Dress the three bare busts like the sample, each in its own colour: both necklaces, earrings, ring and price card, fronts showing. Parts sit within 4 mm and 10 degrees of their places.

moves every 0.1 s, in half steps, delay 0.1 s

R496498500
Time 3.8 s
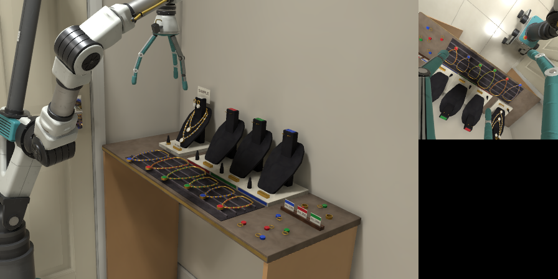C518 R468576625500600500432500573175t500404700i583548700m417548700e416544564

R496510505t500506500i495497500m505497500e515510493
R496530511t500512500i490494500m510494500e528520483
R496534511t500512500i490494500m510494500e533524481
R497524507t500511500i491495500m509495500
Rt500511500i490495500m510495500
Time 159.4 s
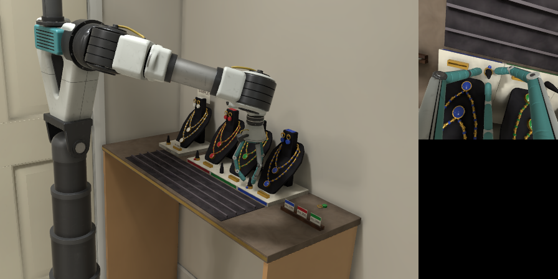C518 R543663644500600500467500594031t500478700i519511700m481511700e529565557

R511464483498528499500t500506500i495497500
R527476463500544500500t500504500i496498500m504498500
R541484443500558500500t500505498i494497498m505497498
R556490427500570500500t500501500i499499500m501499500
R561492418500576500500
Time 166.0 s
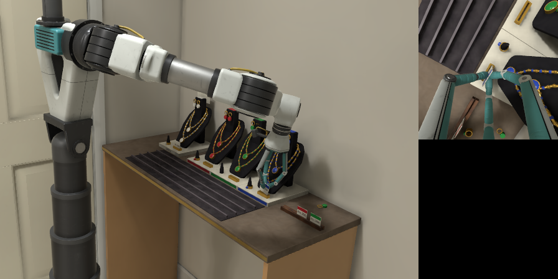C518 R554663629484598510579506561000t500495699i504504699m496504699e528564542

R495506502492500493500
R491506507487500489500
R489506511482500487500
R489506511480500486500
R492502510483500487500
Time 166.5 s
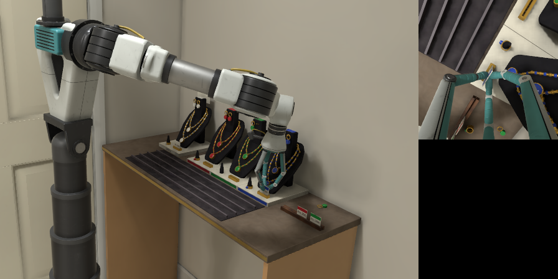C518 R554665629491600503580506560000t500495699i504504699m496504699e528565545

R494500504
R496498500
hold
hold
Rt500508497i492495496m508494496
R497496501t500499500i500500501m500500501
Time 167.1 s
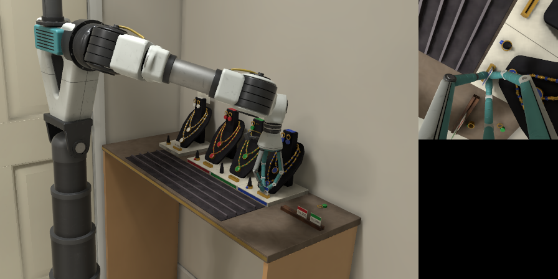C518 R554666629495600497580506560000t500495699i504504699m496504699e529565549

Ri501500500m499500500
Rt500499500i501500500m499501500
Rt500499499i502501499m498501499
Rt500498500i502501500
Rt500493500i507503500m494502500
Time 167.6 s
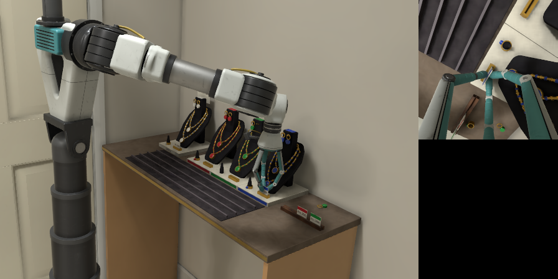C518 R554666630495600497580506560004t500492700i506506699m494506699e529565549

Ri506502500
Rt500496500i504501501
Ri501499501m499500500
hold
hold
R497474501
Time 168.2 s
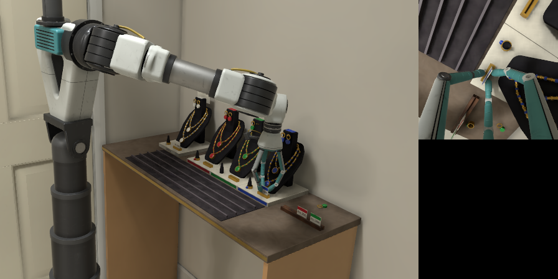C518 R554666630495600497580506560016t500485700i512507700m488508699e529565549

R500452500i501500500m499500500
R503444497
R507456488
R520470471501500498500
R538480450
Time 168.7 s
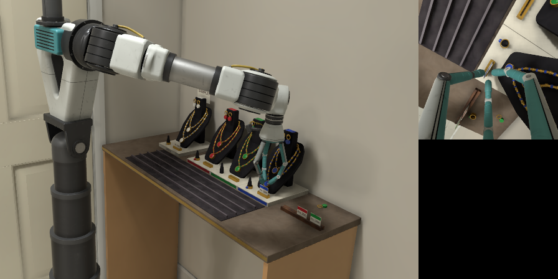C518 R555658629495600497580505560017t500485700i513507700m487508699e529562547

R557486423501500496500e492480448
R571490405501500496500e489480440
R579492393502500494500e486480437
R579494393504500495500
R572500401
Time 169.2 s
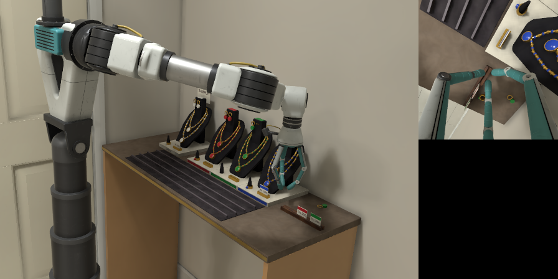C518 R570656611498600499580502560017t500485700i513507700m487508699e527559536

R562510417501500496500
R541524443
R523532468
R507524488
hold
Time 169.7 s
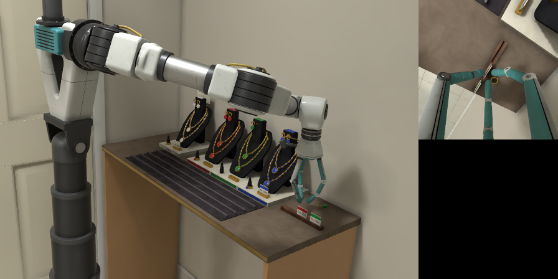C518 R581660597499600500580501560017t500485700i513507700m487508700e525558529

R497500501
hold
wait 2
R496516500501502498500
R495532502
R496542500
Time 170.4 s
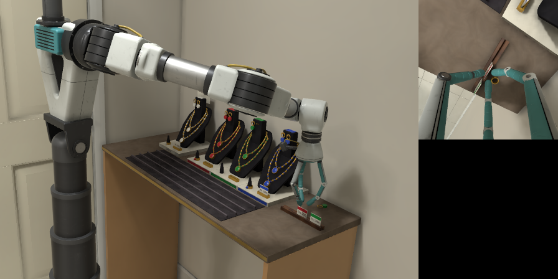C518 R581662597500600500580500560017t500485700i513507700m487508700e525559529

R497536501
R498522499
hold
hold
R496498500
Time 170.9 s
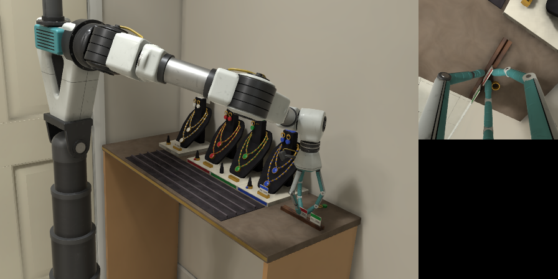C518 R581669597500600500581500559017t500485700i513507700m487508700e525562531

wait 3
Rt500505500i495497500m504497500
hold
Rt500505500i495497500m504497500
Rt500505500i495497500m505498500
Rt500505500i495497500m505498500
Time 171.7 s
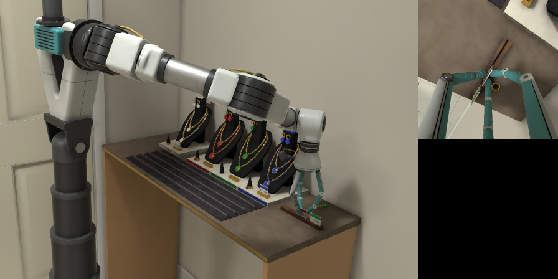C518 R581669597500600500581500559007t500490700i509505700m491505700e525562531

Rt500501500i499500500m505497500
Ri500500499m505496500
Rt500507497i492494496m506495497
Rt500513495i485490493m512492493
Rt500516493i481488491m516489490
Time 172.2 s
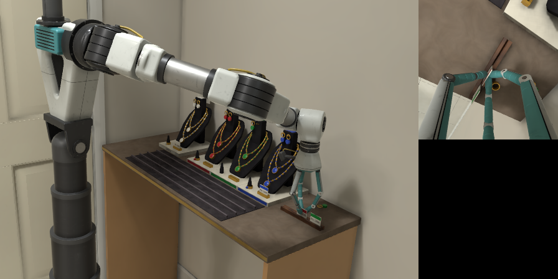C518 R581669597500600500581500559001t500492700i506504700m495504700e525562531

Rt500515494
Ri483489492m516490492
R498488499m515490493
R498474499
R497468501
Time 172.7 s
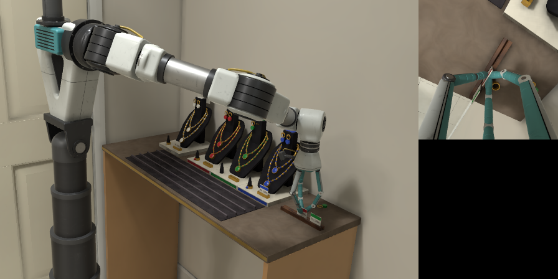C518 R581668597500600500581500559000t500494699i504504699m496504699e525562531

R496476500
hold
hold
hold
R491482507502500501500
R480468514e500486494
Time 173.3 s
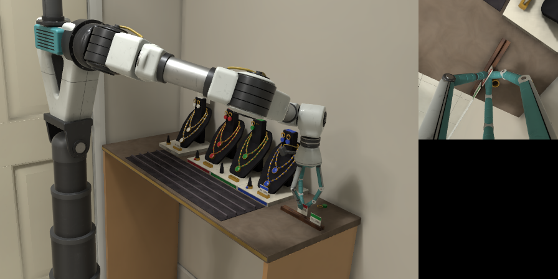C518 R581665597500600500581500559000t500494699i504504699m496504699e525561530

R455460534503500503500e500484494
R429462552502500505500e501490498
R406468573502500505500e502496505
R393474583504498506500e506498513
R388480592504498506500
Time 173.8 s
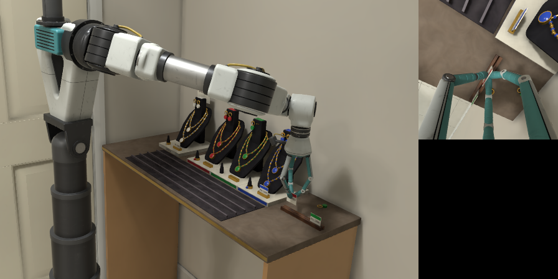C518 R571659605498600502581500559000t500494699i504504699m496504699e525558529

R387482594504498506500
R389486599504500506500
R394486603504500506500
R400488610504500506500
R407488614504500506500e515514574
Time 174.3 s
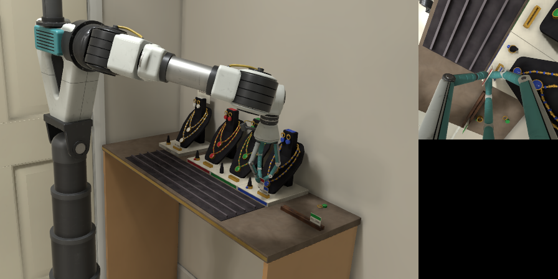C518 R547655626495600505580501560000t500494699i504504699m496504699e527560536

R412488618505500504500e514512587
R418488621505500504500
R421490624505498504500i482490492m514490493
R426492626505498504500
R429494629505500504500
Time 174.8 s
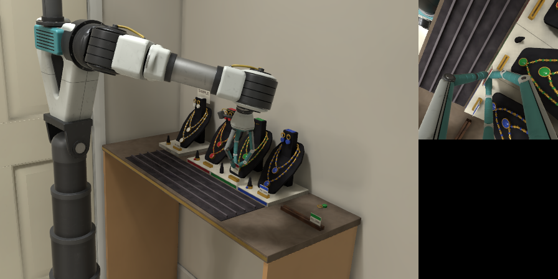C518 R528653652491599508580503560000t500494699i504504699m496504699e530564556

R431496630505500504500t499514495i483489492m516490492e490516616
R433500631505500504500t499514495
R434506627t499514495
R441516615503500503500t499514495
R448528596t499514495
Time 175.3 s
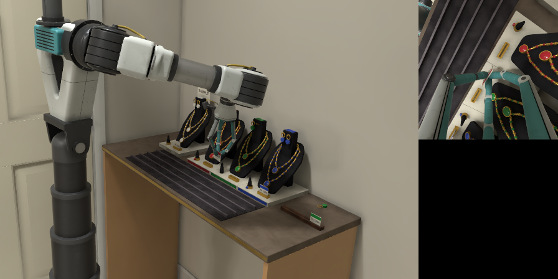C518 R513653680488599510579504561000t500494699i504504699m496504699e527568582

R465540564t499514495
R478544535t499514495
R491532512t499514495
Rt499514495
R498502499502500501500t499514495
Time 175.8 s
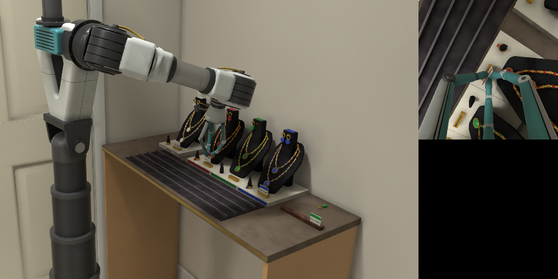C518 R506661694487599511579504561000t500494699i504504699m496504699e521574595

Rt499514495
hold
R498498499
R501502498
R503506497
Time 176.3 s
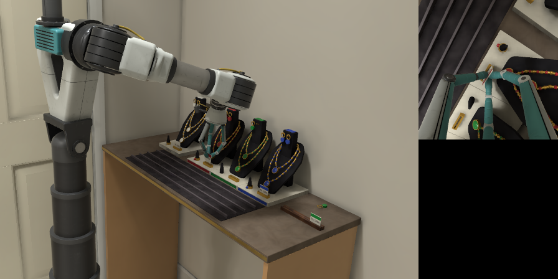C518 R506662694486598511579504561000t500494699i504504699m496504699e521574595

R505508493
R503508493500498500500
R500506496498498499500
R497506501495500496500
R493506506488500491500e490490532
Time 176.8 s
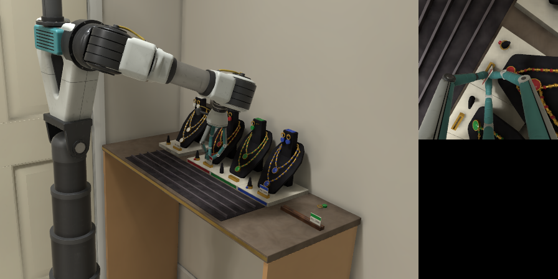C518 R507664693486598511579504561000t500494699i504504699m496504699e521575594

R492506510483500487500
R489506511482500487500
R490506509482500487500
hold
R495498502494500493500
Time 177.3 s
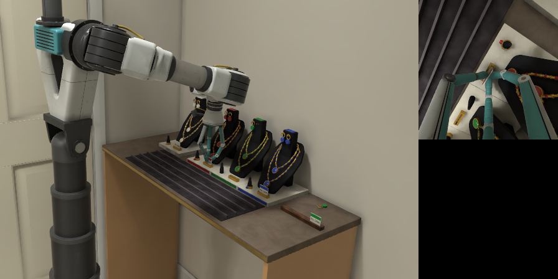C518 R506666694494600499579505561000t500494699i504504699m496504699e517573604

hold
hold
hold
Rt500511496i487491494m512492494
Rt500504499i496497499m504497499
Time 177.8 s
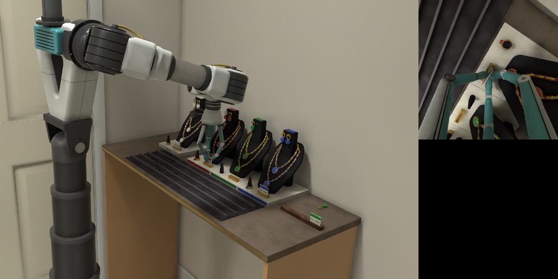C518 R506666694496600498579504561000t500494699i504504699m496504699e516573606

Rt500499500i501500500m499500500
Rt500499500i501501500m499501500
Rt500498499i502501499m499501499
Rt500498500m498501500
Rt500495500i505502500m495502500
Rt500495500i506502500m495502500
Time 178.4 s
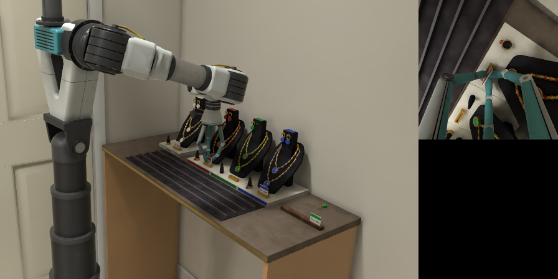C518 R506666694496600498579504561004t500491699i506505699m493505699e516573606

hold
Rm498501500
hold
hold
R497472501m499500500
R499448502
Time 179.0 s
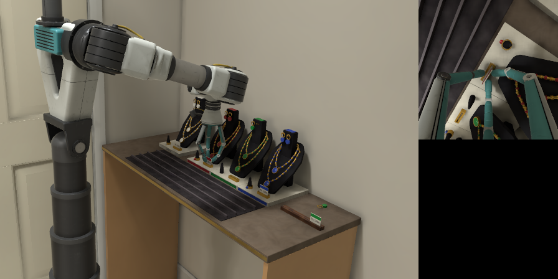C518 R506666694496600498579504561015t500486699i512507699m488508699e516573606

R503438499
R508448490
R522462470
R538474446e530480445
R559480418e538480416
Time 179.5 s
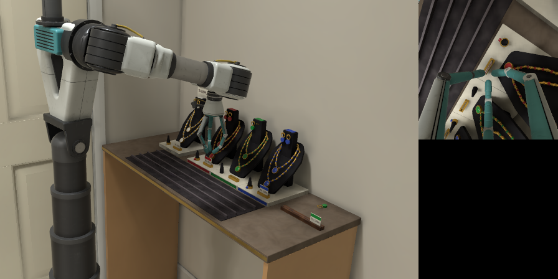C518 R508656692496600498579504561016t500486699i512507699m488508699e519569603

R573484397501500498500e541482398
R583488384e539484382
R586492381e532486384
R586492381e525482385
R584494380
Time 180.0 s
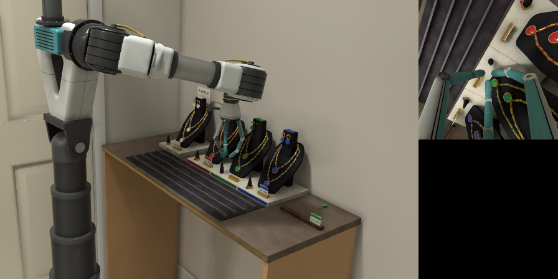C518 R524653671497600499580503561016t500486699i512507699m488508699e528565581

R584494380501500498500
R584494380
R586494381
R586492381e496480404
R586494381e492478409
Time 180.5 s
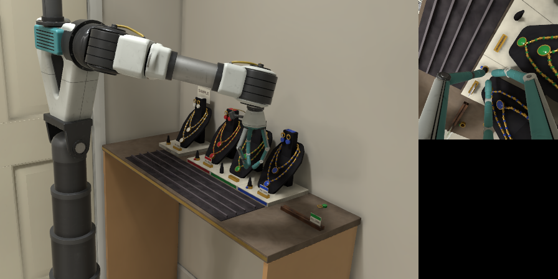C518 R544652645498600499580502561016t500486699i512507699m488508699e530561557

R584494380499500497500e489476412
R586494381
R586492381
R586494381501502498500
R584496380
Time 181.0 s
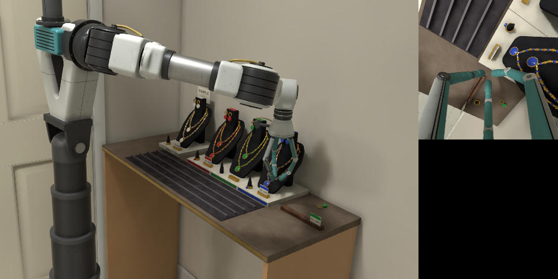C518 R564652619499600499580502561016t500486699i512507699m488508699e528557538

R584500380
R584506382501500498500
R575520394e490498475
R564530411e495502490
R542540441499500497500
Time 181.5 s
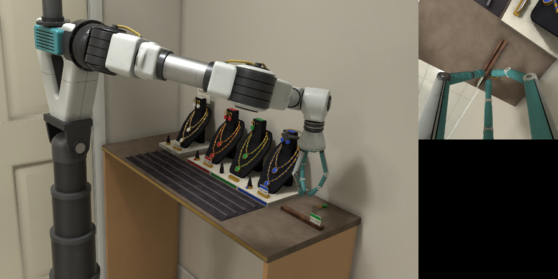C518 R583653594499600500580501560016t500486699i512507699m487508699e524556526

R521544467
R505532487
hold
hold
hold
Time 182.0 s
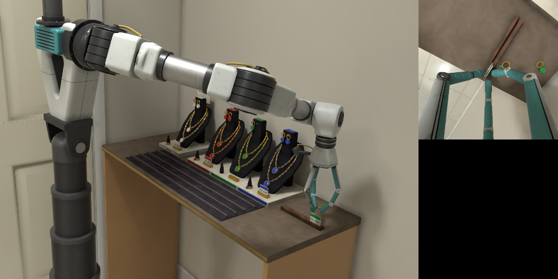C518 R589661585500600500580500560016t500486699i512507699m487508699e524557527

hold
hold
R497516501
R497532501501500498500
R496542500
R496538500
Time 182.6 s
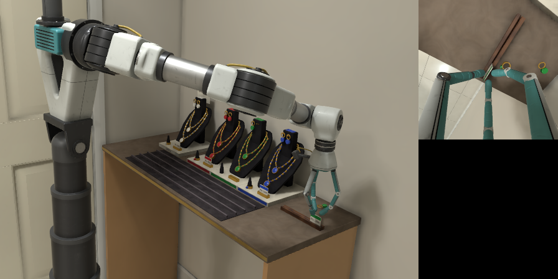C518 R589665586500600500580500560016t500486699i512507699m487508699e524558527

R496522500
hold
hold
hold
Rt500502500i499499500m502499500
Rt500504500i497498500m503498500
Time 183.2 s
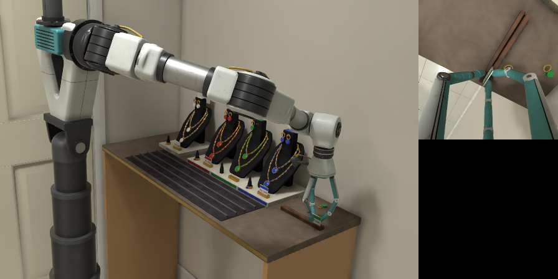C518 R589669586500600500580500560016t500486699i512507699m488508699e524560528

Rm503498500
Rt500504500i497498500m503498500
Rt500504500i497498500m504498500
Rm504498500
Rt500504500i497498500m504497500
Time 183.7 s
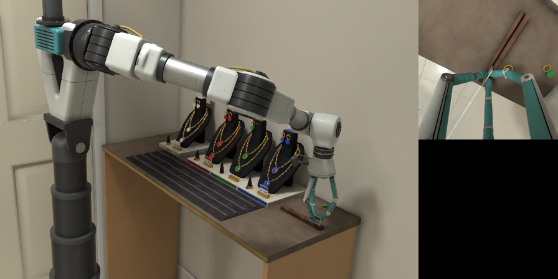C518 R589669586500600500580500560006t500492699i508505699m492505699e524560528

Rt500499500i496497500m499500500
hold
Ri496497500
Rt500502500i497498499m503497499
Rt500508497i491494495m510494496
Rt500513495i485490492m516490493
Rt500513495i484489492m516490493
Rm515490493
hold
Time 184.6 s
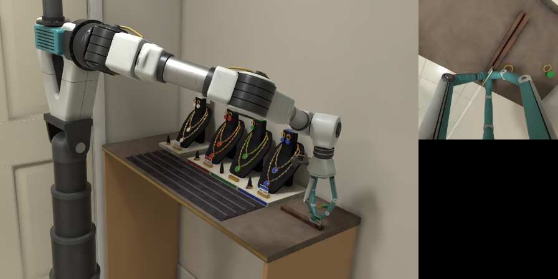C518 R589669586500600500580500560000t500494698i504504699m495504699e524560528

R496494499
R496480499
R496468499
R496468500
hold
hold
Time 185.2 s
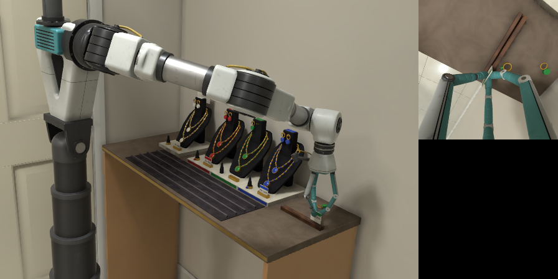C518 R589665585501600500580499560000t500494699i504504699m495504699e524559527

hold
R491482507
R481468516501500503500
R457460535503500503500
R432462555502498505500
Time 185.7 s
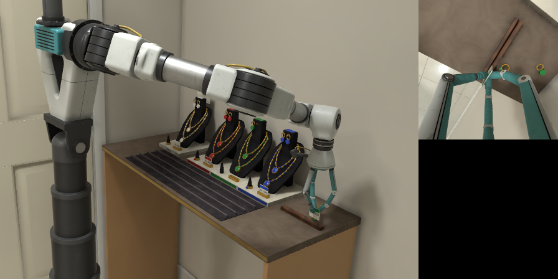C518 R587662587500600501580500560000t500494699i504504699m495504699e524558527

R409470575502498505500e501490498
R398476587504500506500e505494508
R393482596504500506500e507498515
R391486600504500506500e509502523
R394488605504500506500
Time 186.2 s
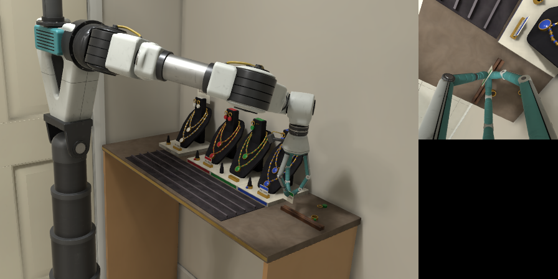C518 R568657604496600503580501560000t500494699i504504699m495504699e524556526

R400486610506500507500
R407486614506500507500
R415486617506500507500
R421486622506500507500
R428486627506500507500e517516590
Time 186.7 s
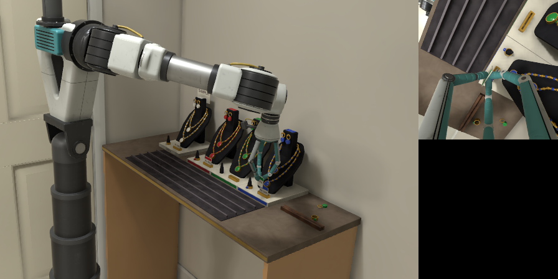C518 R547655629492599507580502560000t500494699i504504699m495504699e527559537

R432490628505500508500e514514597
R436496628506500507500e510516598
R442510613506500507500
R452526593t500512495i486490493m515490493
R468540561
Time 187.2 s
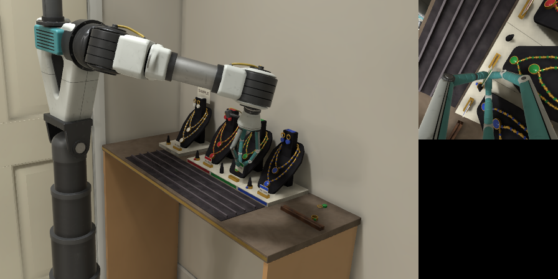C518 R533655656487599510579504561000t500494699i504504699m495504699e530563558

R482544531
R491534512
hold
hold
hold
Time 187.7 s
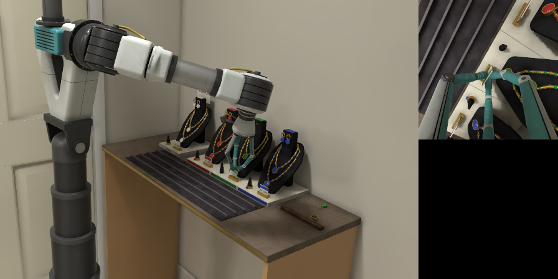C518 R530662662486598511579504561000t500494698i504504699m495504699e529568565

hold
R499498497
R500502496499500502500
R500504494
R501506492
R502508494m516490492
R499508497497500497500
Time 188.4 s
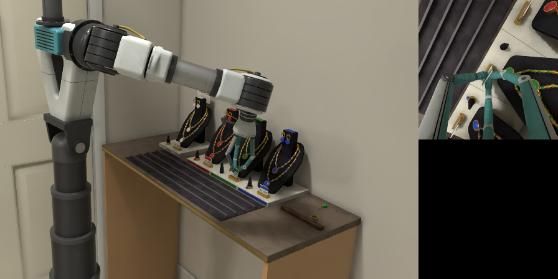C518 R530663661485598511579505561000t500494698i504504699m495504699e529568565

R495508502491500495500
R491506507486500491500i486491494m515491493
R490506509482500487500
R489506511480498484500
R490504509483500487500
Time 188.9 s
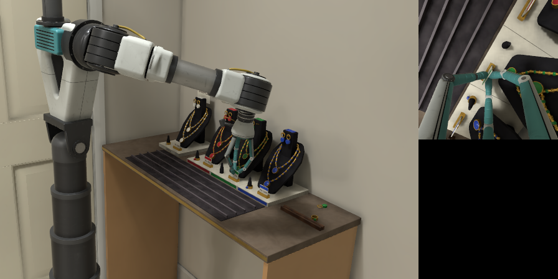C518 R530665661490599504580506560000t500494698i504504699m496504698e528569570

hold
hold
hold
R498496499t500509497i490493495m511493495
Rt500503499i496497499m504497499
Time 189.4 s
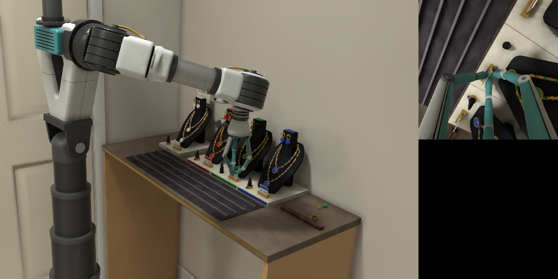C518 R530666662495600497580506560000t500494698i504504699m496504698e528569575

Rt500499500i501500500m499500500
Rt500499500i501501500m499501500
Rt500499500i502501500m499501500
Rt500498500i502501500m498501500
Rt500495500i505503500m496502500
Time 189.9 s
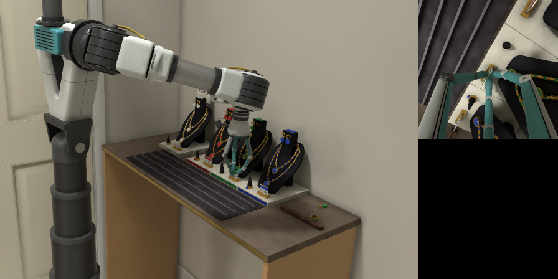C518 R530666662495600497580506560003t500491699i506505699m494505699e528569575

Rt500495500i506502500m495502500
hold
Rm497500500
Rt500500501
hold
